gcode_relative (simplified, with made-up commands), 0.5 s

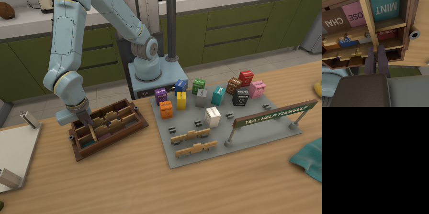R 455 -291 80, 0 0 -100, 29 -96 0, 5. Base. Camera 899 -95 555, -68 13 -72, 24 97 -6

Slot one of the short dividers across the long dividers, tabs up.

G91 G1 X0.0 Y-0.1 Z-11.3 A0.0 B0.0 C0.0 S2.2
